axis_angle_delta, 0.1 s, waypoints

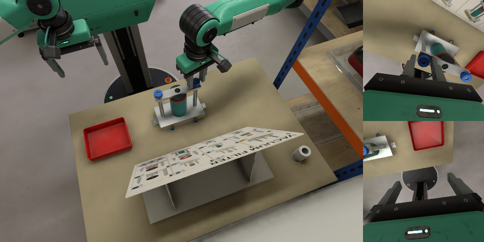R 404 -129 274, 0 0 -100, 0 -100 0, 110. L 493 170 175, 0 0 -100, 24 -97 0, 36. Base. Camera 888 -3 745, -44 13 -89, 34 94 -3

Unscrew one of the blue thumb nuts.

right position: -0.1 0.0 0.0
left position: 0.0 0.0 0.0; rotation: 0.03 -0.01 -1.00 23.0; gripper: 0.0
base: 0.0 0.0 0.0
